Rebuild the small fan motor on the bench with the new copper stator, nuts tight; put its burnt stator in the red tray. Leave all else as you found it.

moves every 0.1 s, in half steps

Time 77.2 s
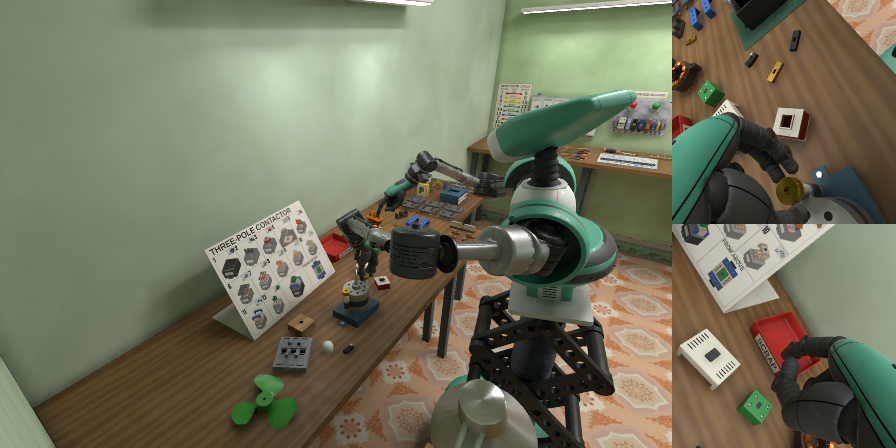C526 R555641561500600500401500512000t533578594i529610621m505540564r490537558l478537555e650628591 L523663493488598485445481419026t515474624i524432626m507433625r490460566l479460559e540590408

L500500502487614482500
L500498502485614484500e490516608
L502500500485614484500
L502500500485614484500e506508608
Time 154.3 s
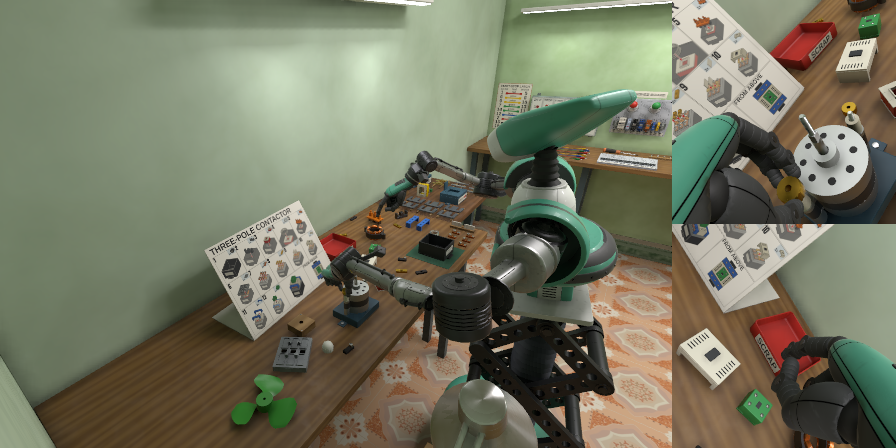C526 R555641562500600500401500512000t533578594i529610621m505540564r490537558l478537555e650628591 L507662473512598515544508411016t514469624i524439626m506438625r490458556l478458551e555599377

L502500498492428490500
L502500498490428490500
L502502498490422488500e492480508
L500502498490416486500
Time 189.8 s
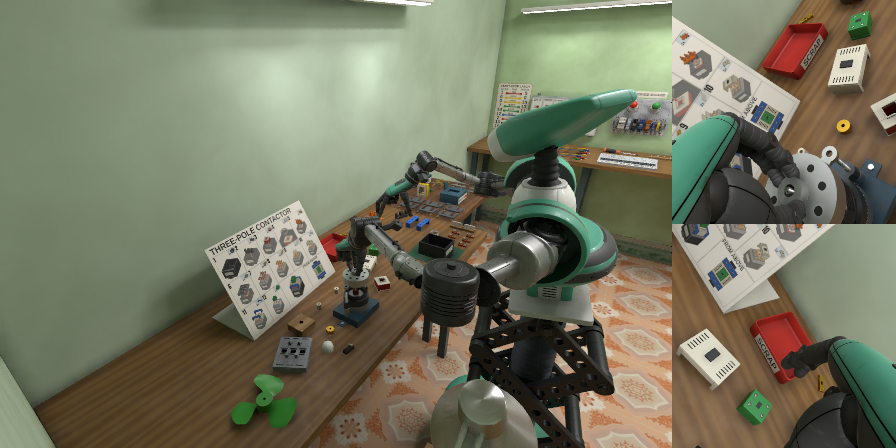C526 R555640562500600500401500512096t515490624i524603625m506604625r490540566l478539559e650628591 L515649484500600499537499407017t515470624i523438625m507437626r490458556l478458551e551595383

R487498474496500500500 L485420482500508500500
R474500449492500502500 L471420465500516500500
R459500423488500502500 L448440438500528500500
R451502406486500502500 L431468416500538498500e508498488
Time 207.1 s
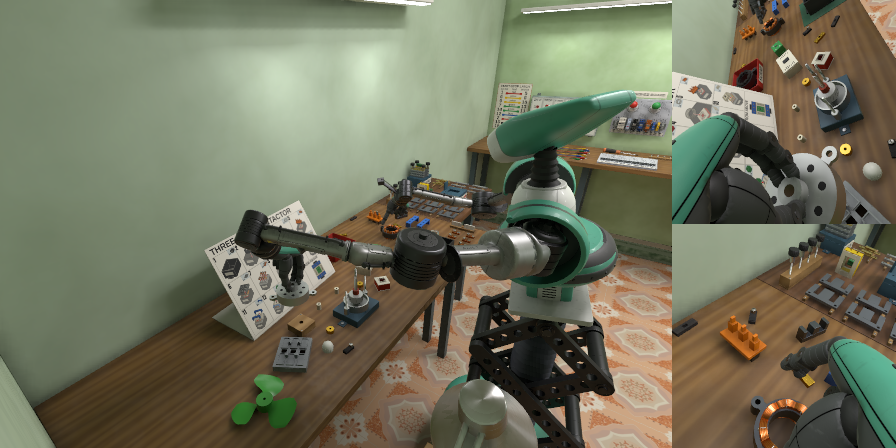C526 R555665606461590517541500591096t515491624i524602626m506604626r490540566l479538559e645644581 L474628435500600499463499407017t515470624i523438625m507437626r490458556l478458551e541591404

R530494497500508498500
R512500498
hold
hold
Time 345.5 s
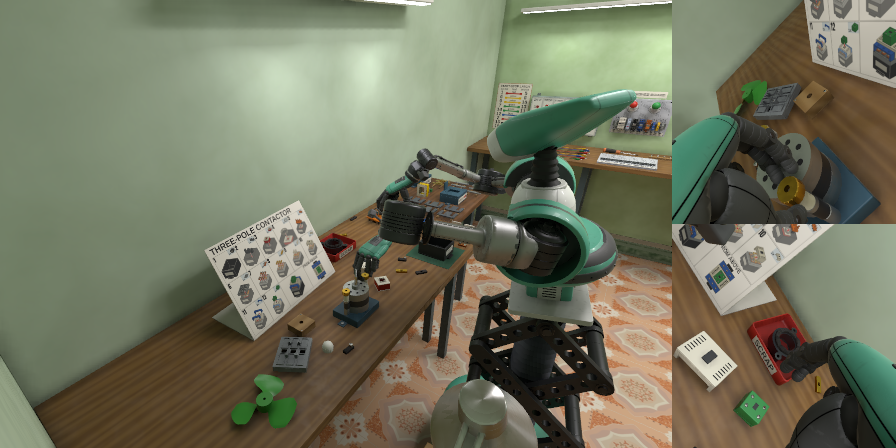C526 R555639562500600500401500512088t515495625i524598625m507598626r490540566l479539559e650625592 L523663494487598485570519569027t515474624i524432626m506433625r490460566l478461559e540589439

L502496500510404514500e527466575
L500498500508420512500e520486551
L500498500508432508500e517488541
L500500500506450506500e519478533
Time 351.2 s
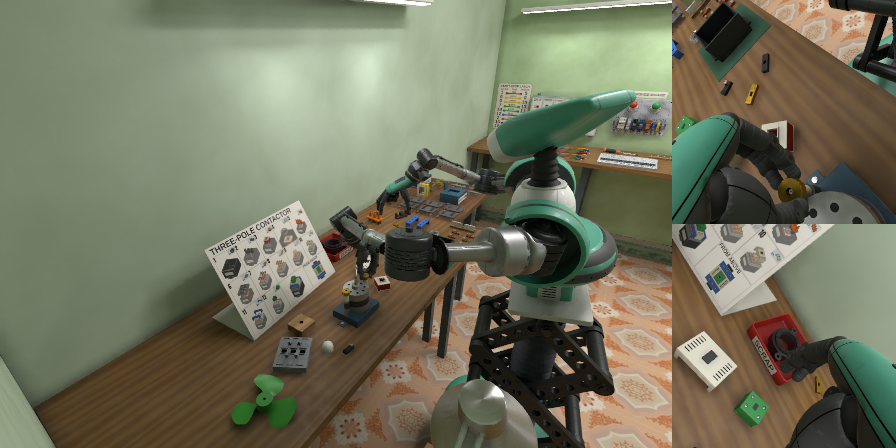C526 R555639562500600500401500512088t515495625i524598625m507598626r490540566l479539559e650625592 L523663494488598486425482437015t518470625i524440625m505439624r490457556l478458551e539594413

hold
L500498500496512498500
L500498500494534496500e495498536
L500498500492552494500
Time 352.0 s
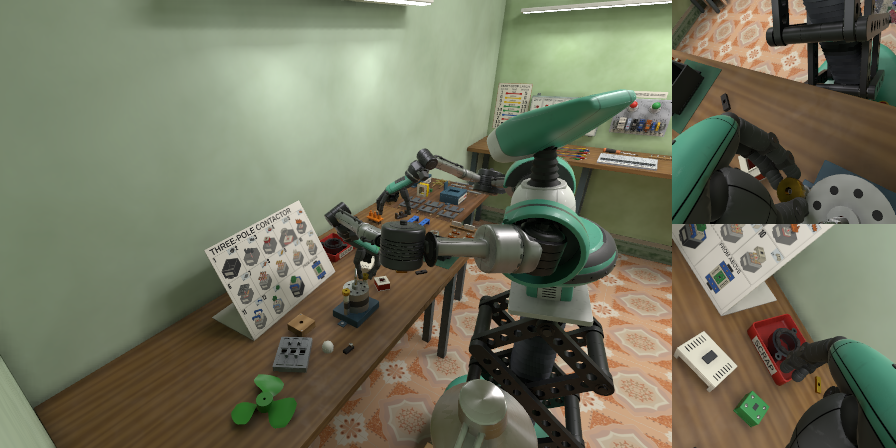C526 R555639562500600500401500512088t515495625i524598625m507598626r490540566l479539559e650625592 L522663494488598485405484472015t518469624i524440625m505439624r490457556l478458551e538596424

hold
L500496502496526498500t491470487i497515494
L500498502494548494500e502498550
L502498502492558492500
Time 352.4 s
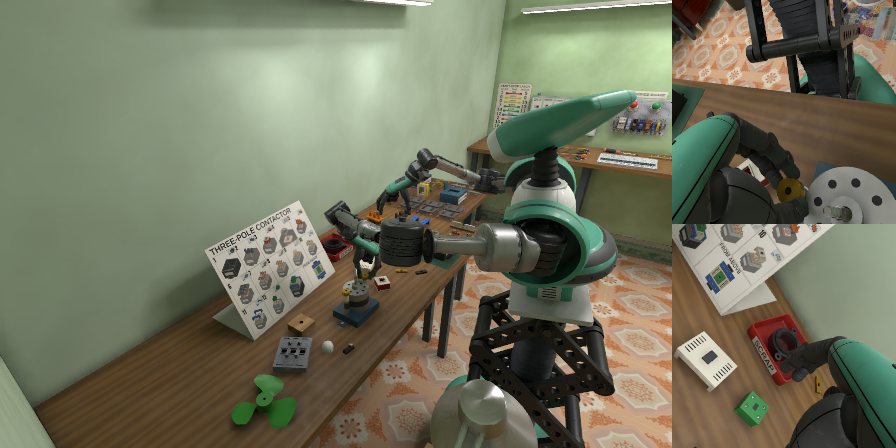C526 R555638562500600500401500512088t515495625i524598625m507598626r490540566l479539559e650625592 L522663493488598485402486488015t518469624i523439625m506439624r490457556l478458551e538596429

L502496502492556492500
L502496502494538496500
L502498506498516498500t489471486
hold
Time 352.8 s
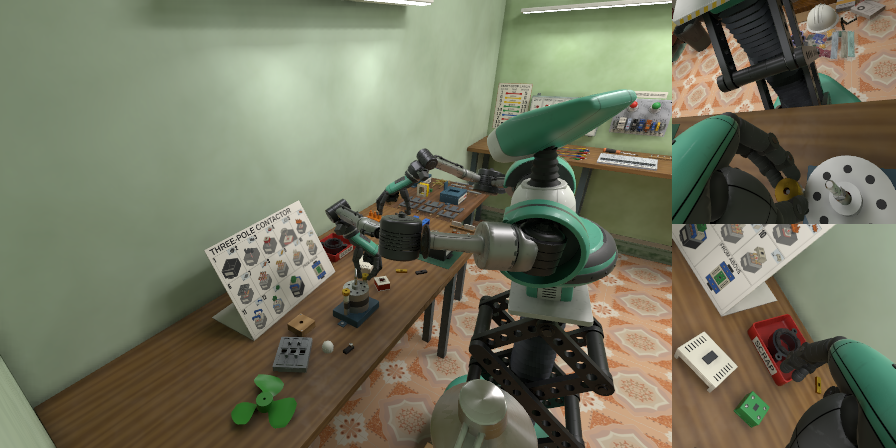C526 R555639562500600500401500512088t515495625i524598625m507598626r490540566l479539559e650625592 L522663493488598485401490513014t519468624i523441625m505438625r490457556l478458551e538597435

hold
L504498506496530498500
L504498506492560494500e510496548
L504498506490574490500t488472487m501512495
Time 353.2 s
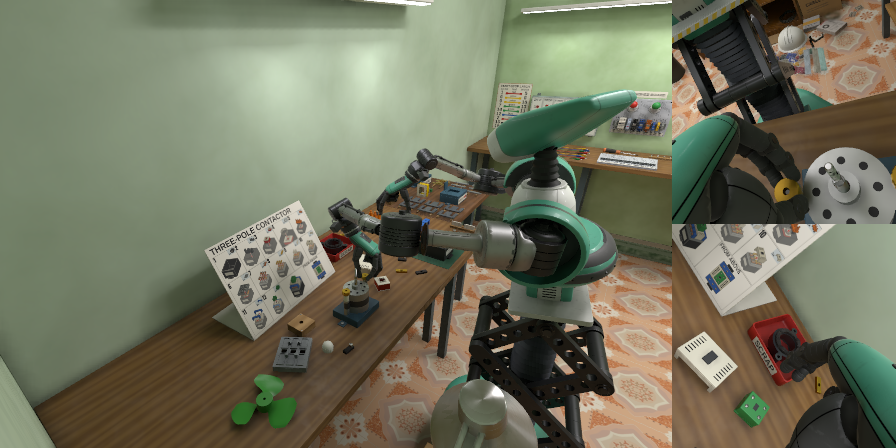C526 R555639562500600500401500512088t515495625i524598625m507598626r490540566l479539559e650625592 L522663493488598485408494538013t520467624i523441625m505437625r490457556l478458551e539597440

L504498506492570490500
L506498510496546494500
L508498512498520498500
Lt487474487m499516494
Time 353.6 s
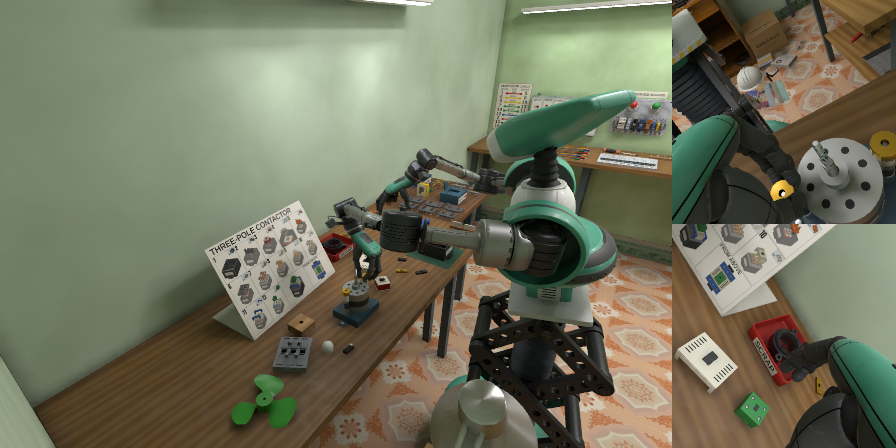C526 R555639562500600500401500512088t515495625i524598625m507598626r490540566l479539559e650625592 L521663492488598485420499560009t520465623i523445623m507436625r490457556l478458551e540597445

hold
Lt494481493i499507498m500512496
Lt496493498i500502499m500504498e502490510
L510496512t500501500i500499500m500499500
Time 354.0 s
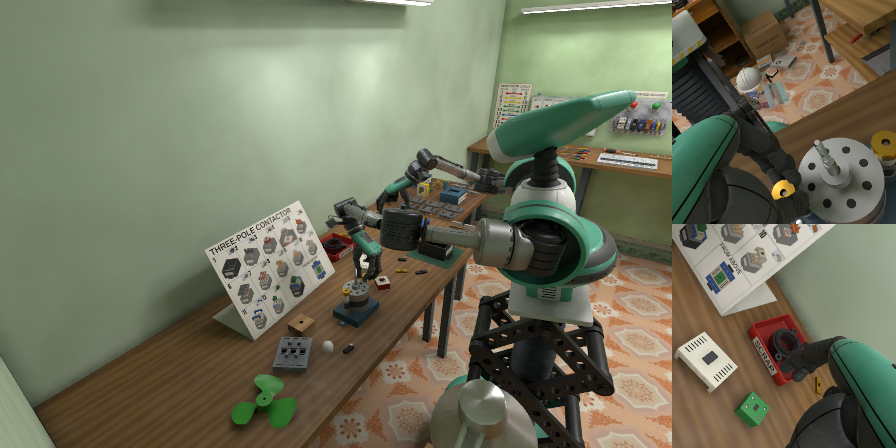C526 R555639562500600500401500512088t515495625i524598625m507598626r490540566l479539559e650625592 L521663493488598485421499561010t522465624i524444624m507436625r490457556l478458551e541596446

Lt498501500i499499500
Lt498502500i499499500m500498500
Lt497502499i499499499m500498499
Lt497506499i499494499m500495499r500501501l500501501
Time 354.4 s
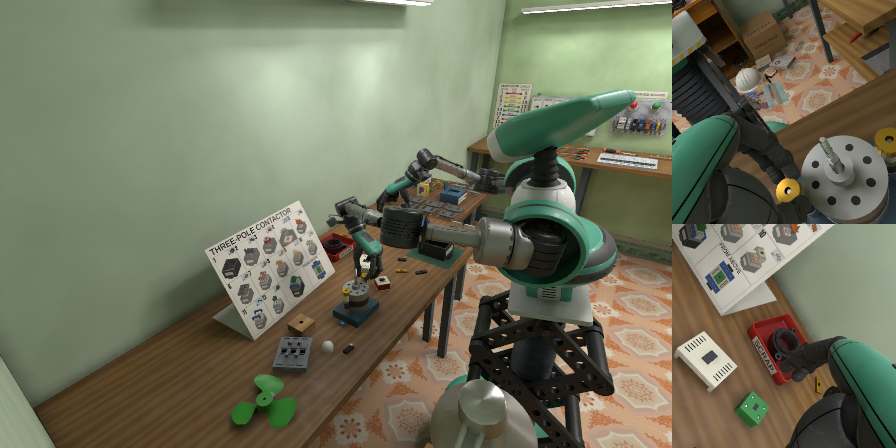C526 R555639562500600500401500512088t515495625i524598625m507598626r490540566l479539559e651625592 L522662494487598485421499562019t521470624i524438625m506433625r490457556l478458551e541595446

L504500504500500500500t495507500i499494499m500496500r500500503
L502500502t494507500i500493500m500499500r500502506l500502503
Lt496504501i500494501r500501503l501502506
Lt498501501i501498501m500501500r500503504
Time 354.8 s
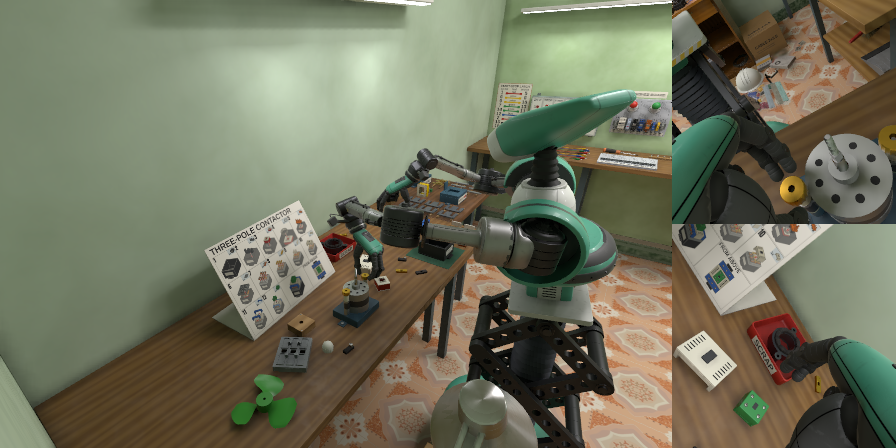C526 R555639562500600500401500512088t515495625i524598625m507598626r490540566l479539559e651625592 L523662494488598485421499562031t515477624i523430625m506431625r490459561l478460556e541596447

Lt500499501r500502504l500500503e502490502
Ll500500502
L500496500t500499500
L500492500r500499501
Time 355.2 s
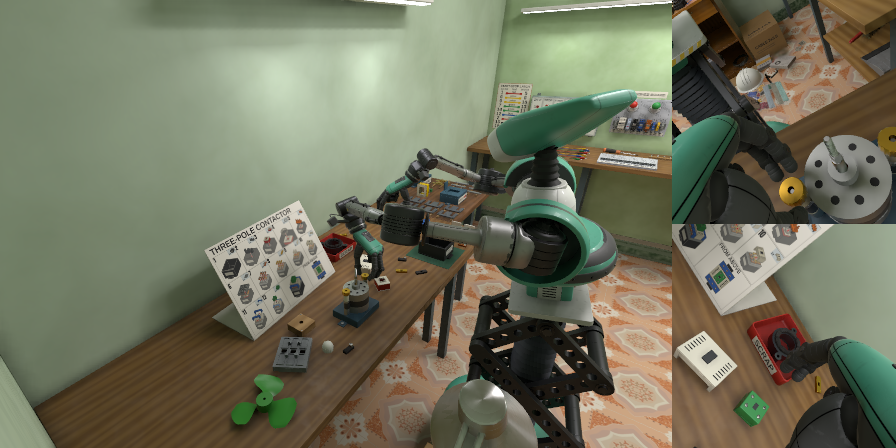C526 R555639562499600500401500512088t515495625i524598625m507598626r490540566l479539559e651625592 L523662494488598485421499561030t515476625i524431625m506431625r490461565l478461559e541594447

L500466498500498500500r500499501l501500501
L498436492500494500500e501464482
L485412474504478502500e495460460
L468408451508456506500
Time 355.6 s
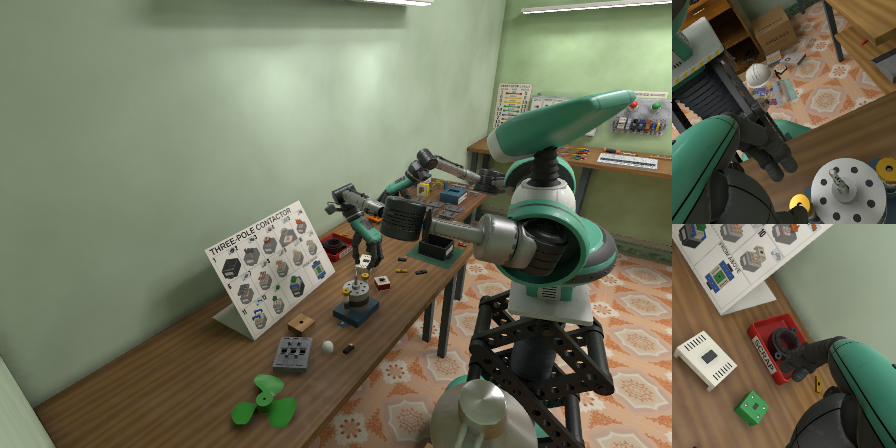C526 R555639562499600500401500512088t515495625i524598625m507598626r490540566l479539559e650625592 L520648491488598486415497553029t515475624i524431625m506431625r490460566l479461560e541589443

L447436424512430508500
L433474404514412508500
L426506396514404506500e500506378
L428522398514402506500
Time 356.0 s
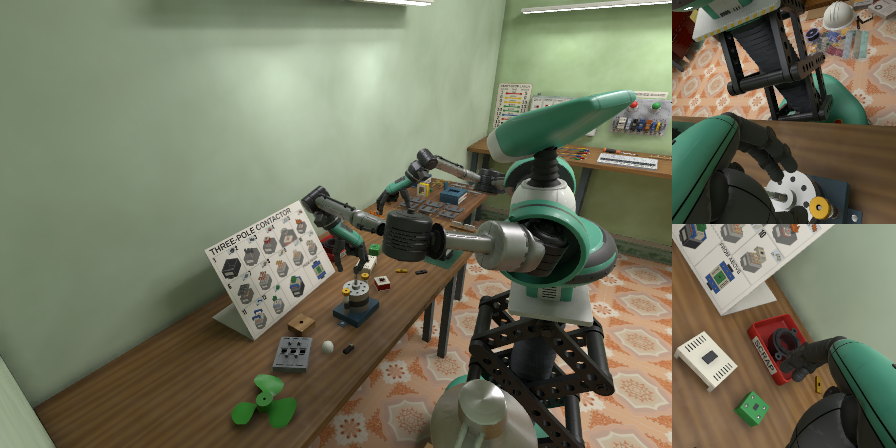C526 R555639562500600500401500512088t515495625i524598625m507598626r490540566l479539559e650625592 L507644471491599488401490492029t515475624i524431625m506431625r490460566l479461560e539587420

L431530400514402508500
L431534400512404506500
L431534400512404506500e527522405
L429532400510404504500e535514415
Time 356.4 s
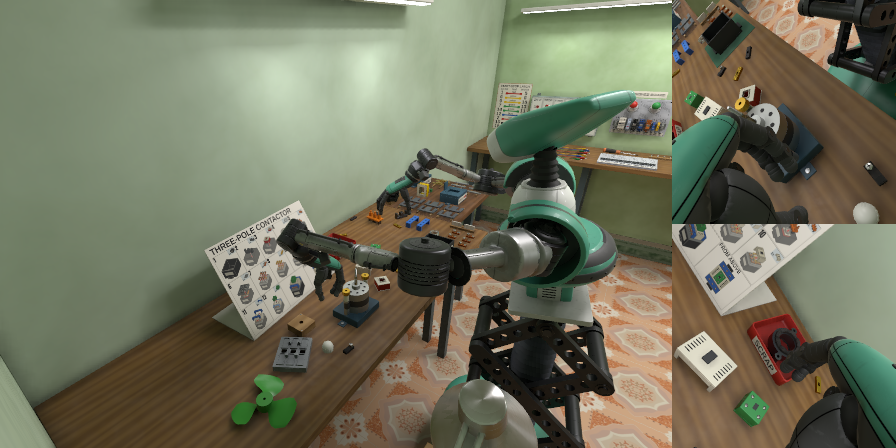C526 R555639562499600500401500512088t515495625i524598625m507598626r490540566l479539559e650625592 L493651451494599491430489429029t515475624i524431625m506431625r490460566l479461560e543592398

L429532400510404504500
L429532400510404506500
L431534400510404504500
L431534400508404504500
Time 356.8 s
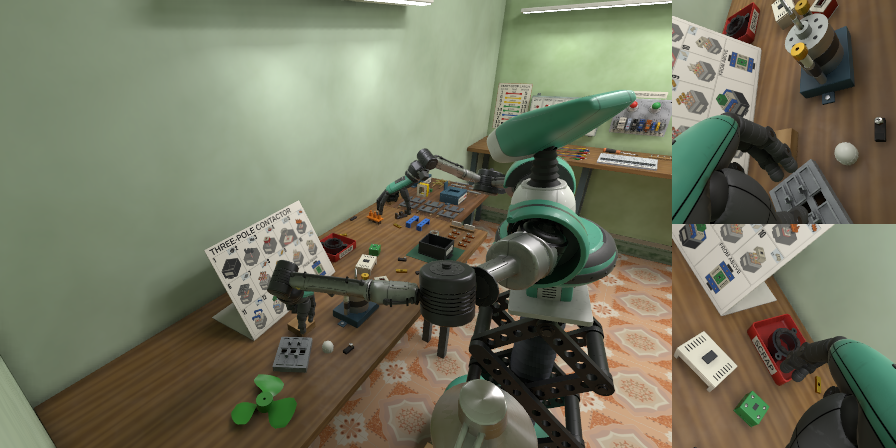C526 R555639562499600500401500512088t515495625i524598625m507598626r490540566l479539559e650625592 L480658433497600494484494401029t515475624i524431625m506431625r490460566l479461560e551596383

L429534400508404502500e531512459
L429534400506404502500e525508469
L429534402506404502500e515506479
L433534406506408500500
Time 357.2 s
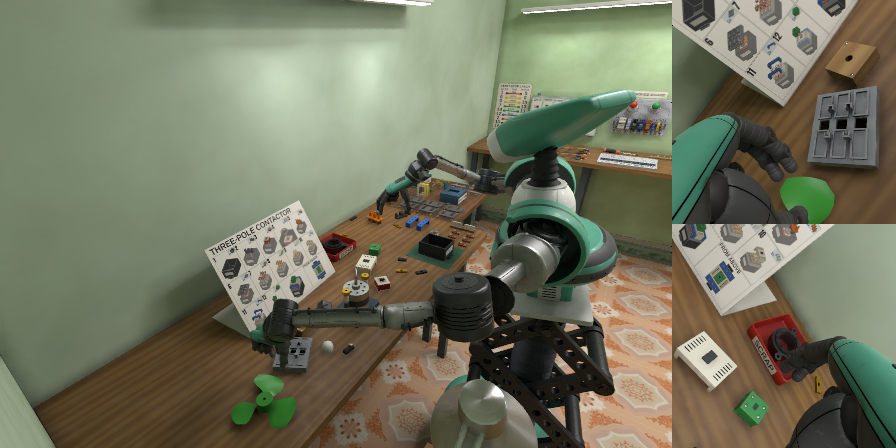C526 R555638562499600500401499512088t515495625i524598625m507598626r490540566l479539559e650625592 L464666409499600498559499419029t515475624i524431625m506431625r490460566l479461560e556599377

L445532422504424500500
L460530445502446502500
L477520473500472502500
hold
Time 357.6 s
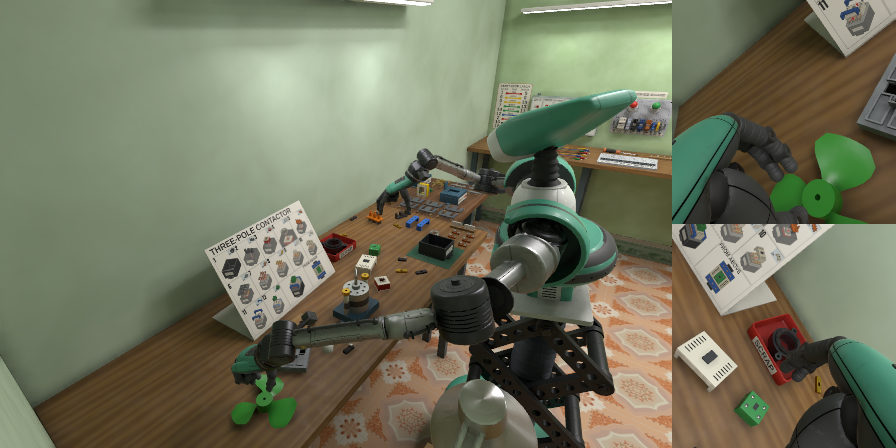C526 R555639562500600500401500512088t515495625i524598625m507598626r490540566l479539559e651625592 L457671399500600500582501443029t515475624i524431625m506431625r490460566l479461560e556600377

hold
hold
hold
L500500500500500500500
L498508502t500506500i500494500m500494500
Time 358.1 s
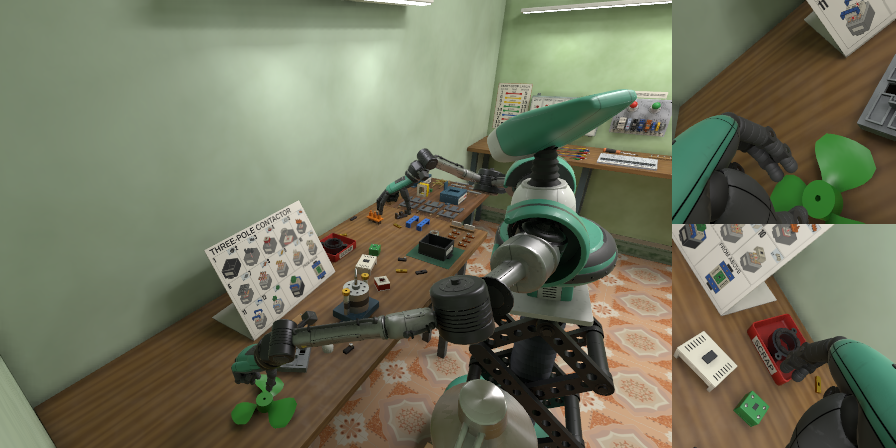C526 R555639562500600500401500512088t515495625i524598625m507598626r490540566l479539559e651625592 L457671399499600500582501443029t515475624i524431625m506431625r490460566l479461560e556600377

L498526504500502500500t500510500i500490500m500490500
L496540504
L496548504500502498500
L498544502500502498500
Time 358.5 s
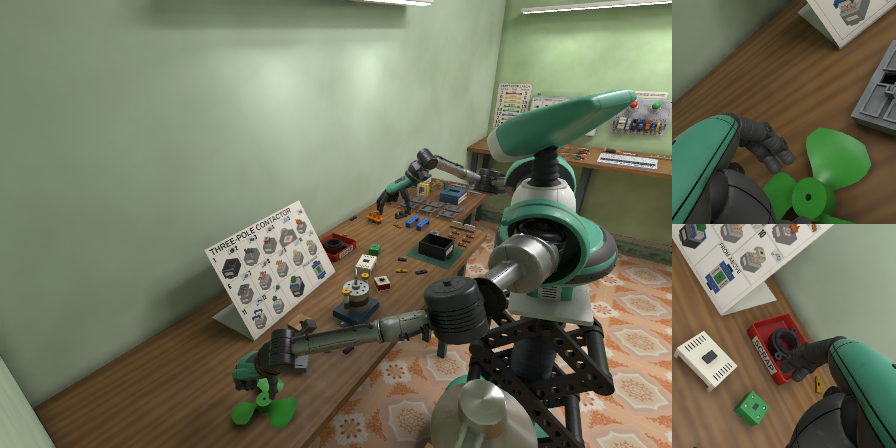C526 R555639562499600500401500512088t515495625i524598625m507598626r490540566l479539559e651625592 L456678400500600500581500442048t515485624i524421625m506421625r490460566l479461560e553603380

L500536502t500501500
L500528500
L500524500
L502518500
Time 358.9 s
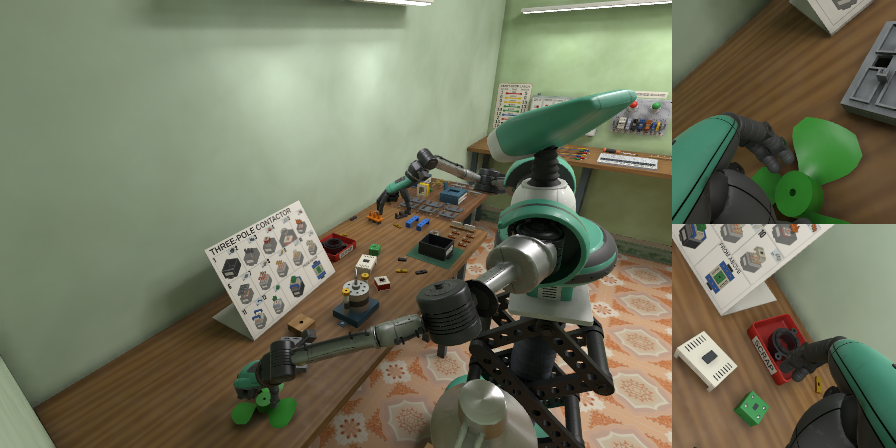C526 R555639562499600500401500512088t515495625i524598625m507598626r490540566l479539559e651625592 L456684400500600500581500441049t515485624i524421625m506421625r490460566l479461560e552606382

hold
hold
hold
Lt500497500i500503500m500502500
Lt500495500i500505500m500505500
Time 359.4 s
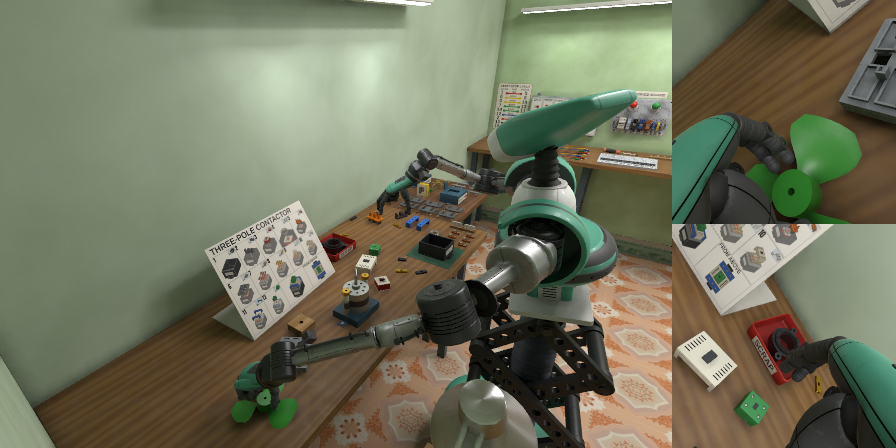C526 R555639562499600500401499512088t515495625i524598625m507598626r490540566l479539559e651625592 L456685400500600500581499441049t515486624i524422625m506421625r490460566l479461560e552607382

hold
Lt500495500i500505500m500505500
Li500505500m500504500
Lt500495500i500505500m500504500
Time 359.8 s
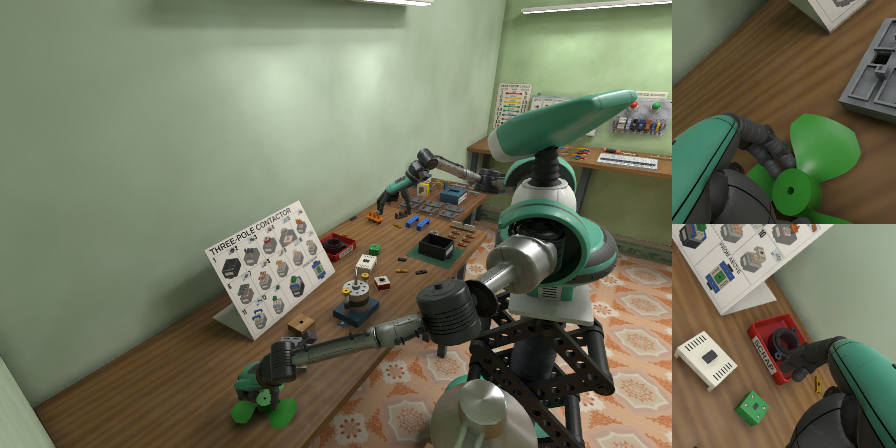C526 R555639562499600500401499512088t515495625i524598625m507598626r490540566l479539559e651625592 L456685400501600500581499441042t514484625i524428625m506428625r490460566l479461560e552607382

Lt501495500i500505500m500504500
Lt501494500i499500500m500504500
Lt501494500m500505500
L500506500t501493500i500499500m500499500
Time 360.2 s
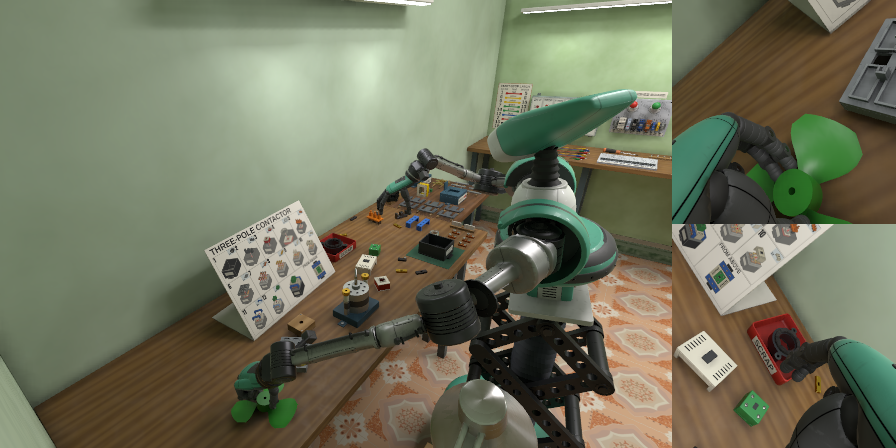C526 R555639562499600500401499512088t515495625i524598625m507598626r490540566l479539559e651625592 L456685400500600500581499441037t514482625i523429625m506431625r490460566l479461560e551607382

Lt501493500m500499500
Lt501493500
Lt501493500
Lt502492498i499504499m500504499
Lt502486497i499507499m500507498r500500497l500500497
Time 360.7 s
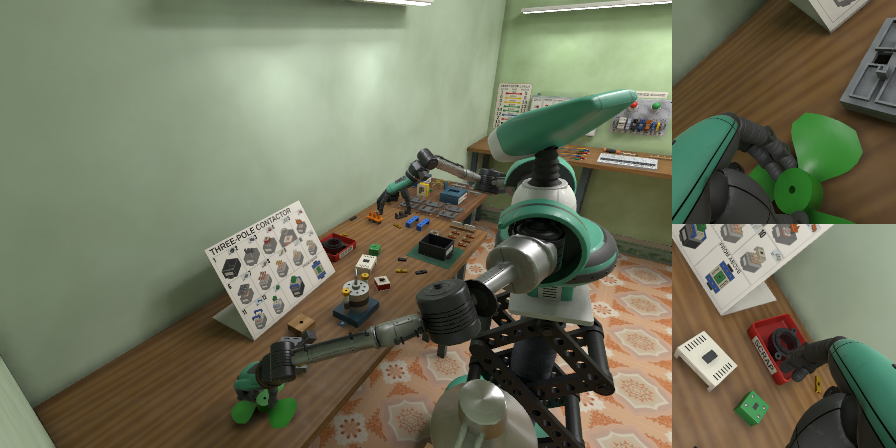C526 R555638562499600500401499512088t515495625i524598625m507598626r490540566l479539559e650625592 L456685400501600499581499441034t514478625i524429625m506430626r490460566l479461559e551607382

Lt503481495i499510498m500510497
Lr500500497
Lt503481496i499509498r500500497l501500498
Ll501499498
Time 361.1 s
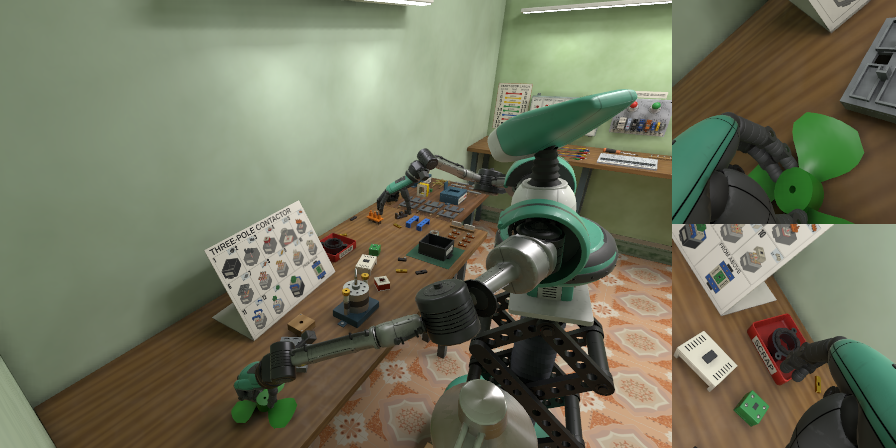C526 R555638562499600500401499512088t515495625i524598625m507598626r490540566l479539559e651625592 L456685400500600500581499441031t514477624i524430625m507432625r490460562l479460556e551607382

Lr500500497l501499498
Lr500500497l500500498
L502500502
L502472500r500499497l500500498
L502436502e513464480
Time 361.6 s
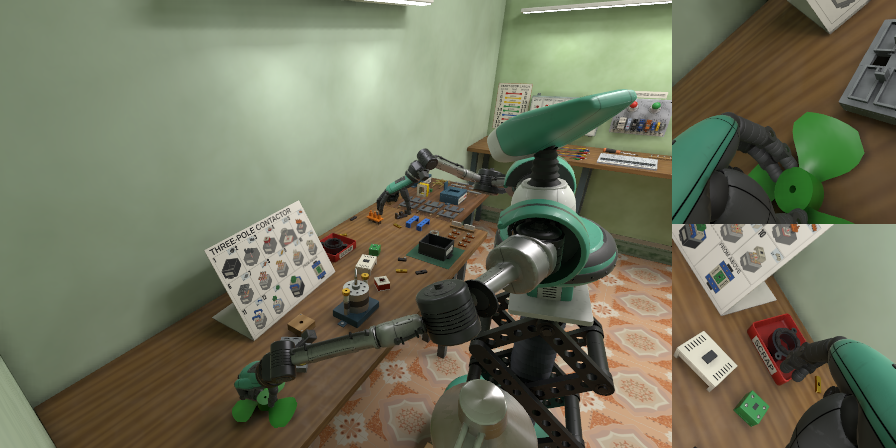C526 R555639562500600500401500512088t515495625i524598625m507598626r490540566l479539559e651625592 L456683400501600500581499441031t514477624i524430625m507432625r491460558l479460553e552606381

L513404516
L527396535r499499499l500499499
L546412562500502500500
L561438584498502498500
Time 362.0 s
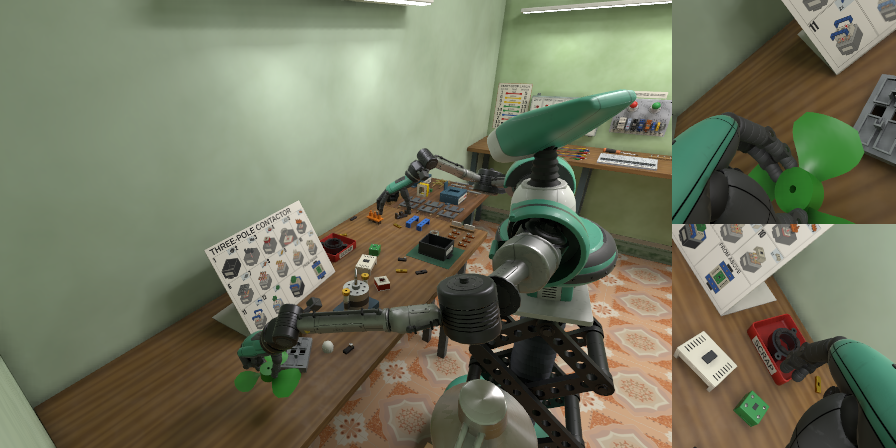C526 R555638562499600500401500512088t515495625i524598625m507598626r490540566l479539559e650625592 L461664407500600500581500441031t514477625i524430625m507432625r490459557l478459552e559598373

L569452596i499510497r500498499l500499499
L569456598500502498500
L569456600500502498500
L569458600
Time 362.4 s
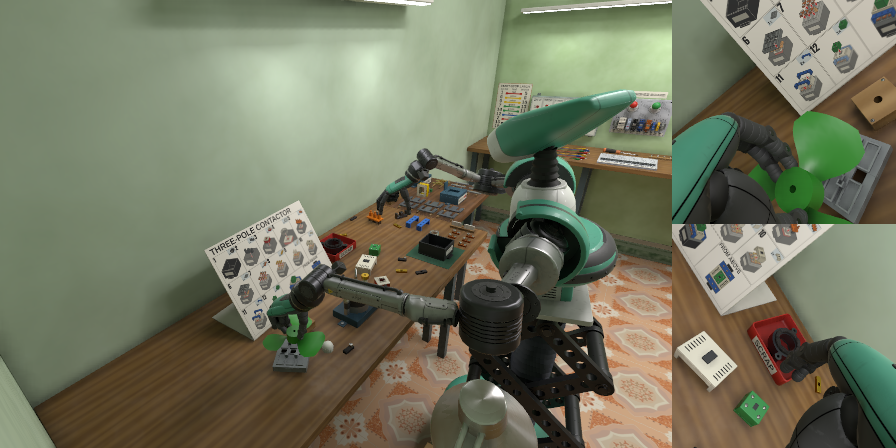C526 R555639562500600500401500512088t515495625i524598625m507598626r490540566l479539559e650625592 L475655427501600499580499440031t514477625i525430625m507432625r490457556l478458551e564597368

L569456600500502498500
L569458600500502496500
L569458600e485476517
L569458600e481470523
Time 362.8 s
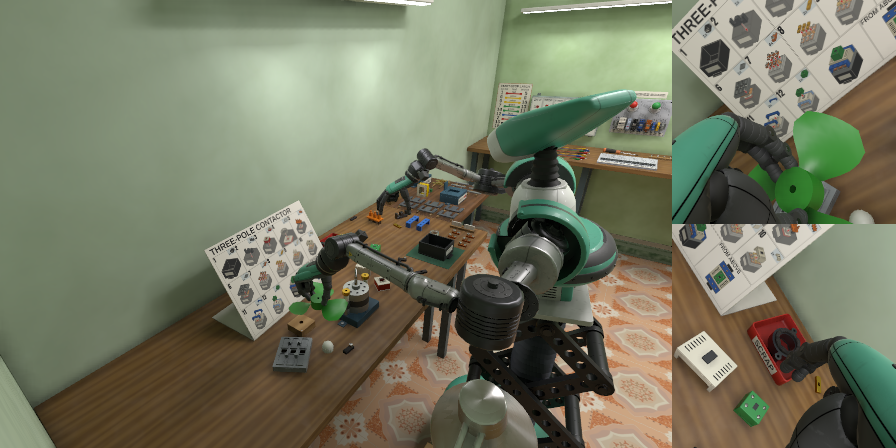C526 R555639562500600500401500512088t515495625i524598625m507598626r490540566l479539559e651625592 L489646448502600498580498440031t514477625i525430625m507432625r490457556l478458551e563595370

L571462600500502498500e475464531
L573476600
L572482604500502498500
L570490602500502498500
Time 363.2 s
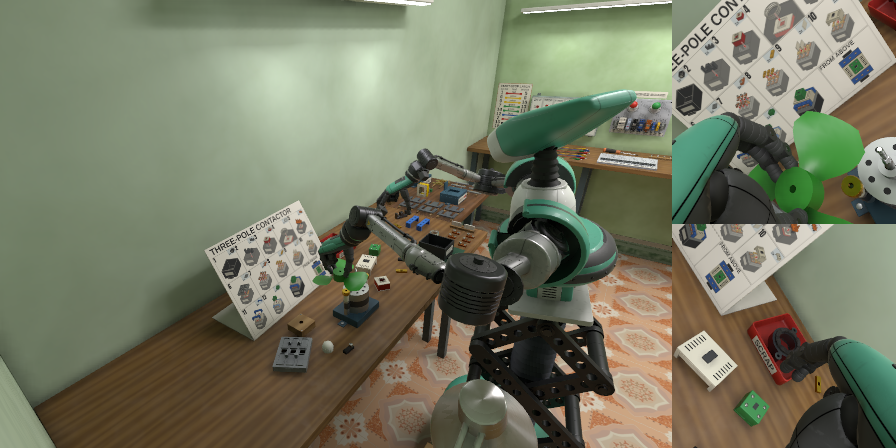C526 R555639562500600500401500512088t515495625i524598625m507598626r490540566l479539559e650625592 L504640469502600498579497439031t514477625i525430625m507432625r490457556l478458551e557588377

L561496586
L546498564500502498500e476472545
L525500535
L508500512
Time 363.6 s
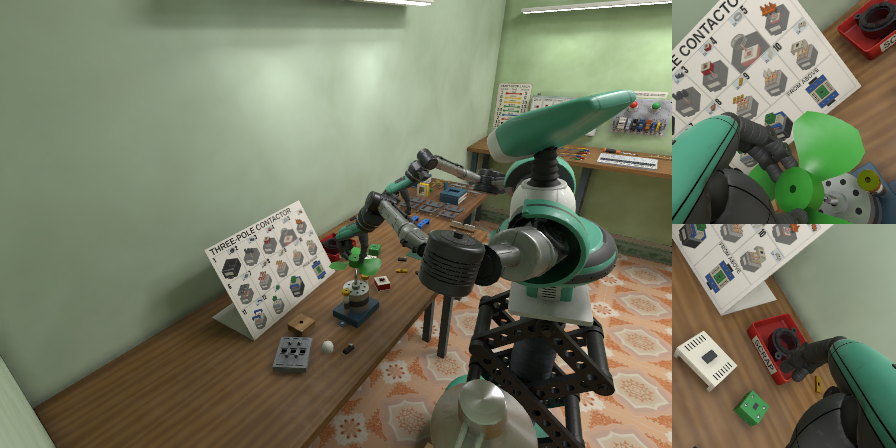C526 R555639562500600500401500512088t515495625i524598625m507598626r490540566l479539559e650625592 L514639483503600497578496438031t514477625i525430625m507432625r490457556l478458551e551583386

hold
hold
L500506498498498500500
L500514498496496500500
